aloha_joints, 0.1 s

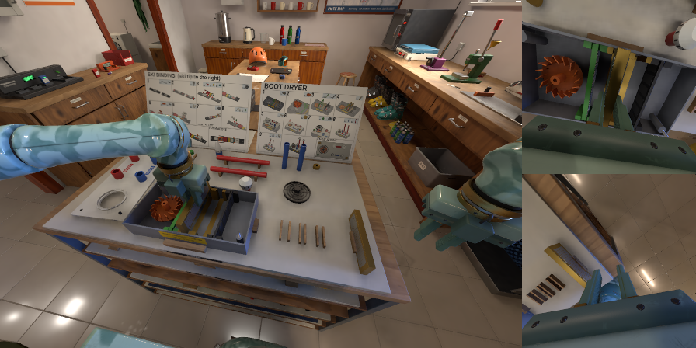R joints 114 71 -106 127 -119 105 -134, 385 -310 138, 0 0 -100, -42 -91 0, 28. L joints 98 59 -94 123 119 -104 97, 415 247 108, 3 0 -100, 0 -100 0, 15. Torso joints 314. Base. Camera 156 14 494, 71 12 -70, 17 -98 0
[1.716, 1.027, -1.637, 2.145, 2.084, -1.816, 1.687, 0.14, 1.998, 1.244, -1.848, 2.213, -2.078, 1.829, -2.331, 0.25, 0.314, 0.000, 0.000, 0.000]

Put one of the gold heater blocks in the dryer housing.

[1.710, 1.014, -1.645, 2.125, 2.093, -1.821, 1.683, 0.00, 1.998, 1.244, -1.848, 2.212, -2.078, 1.829, -2.332, 0.25, 0.314, 0.000, 0.000, 0.000]
